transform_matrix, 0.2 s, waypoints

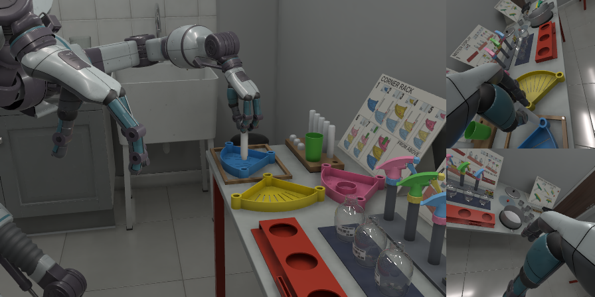R 614 -323 359, 0 0 -100, 100 0 0, 119, tips 21 -14 152, 30 130 154, 6 130 155. L 618 414 178, 1 1 -100, -86 50 0, 10, tips 22 -43 153, 34 -71 155, 9 -75 154. Base. Camera 1031 -910 624, -32 88 -35, 94 34 -1
right matrix: 0.000 1.000 0.003 0.614 1.000 0.000 0.001 -0.323 0.001 0.003 -1.000 0.359; gripper: 0.119; thumb: 0.021 -0.014 0.152; index: 0.030 0.130 0.154; middle: 0.006 0.130 0.155
left matrix: -0.503 -0.864 0.010 0.618 -0.864 0.503 0.013 0.414 -0.016 -0.002 -1.000 0.178; gripper: 0.010; thumb: 0.022 -0.043 0.153; index: 0.034 -0.071 0.155; middle: 0.009 -0.075 0.154
base: 0.000 0.000 0.000

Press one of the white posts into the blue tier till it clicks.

right matrix: 0.000 1.000 0.003 0.614 1.000 0.000 0.000 -0.322 0.000 0.003 -1.000 0.358
left matrix: -0.504 -0.864 0.007 0.617 -0.864 0.504 0.003 0.413 -0.006 -0.004 -1.000 0.164; gripper: 0.000; thumb: 0.024 -0.066 0.145; index: 0.032 -0.060 0.151; middle: 0.008 -0.063 0.149
